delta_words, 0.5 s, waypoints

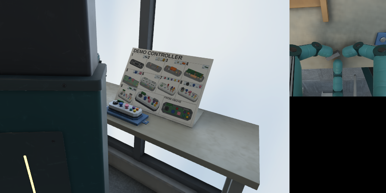R -243 369 755, 0 100 0, 42 0 -91, 21, tips 0 -19 137, 16 9 136, -16 9 137. Base. Camera 376, 2 38 92, 100 -6 0

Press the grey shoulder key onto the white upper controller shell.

R down 2 tipaway 0 close 10t500506500i496498500m504497500 B500500500
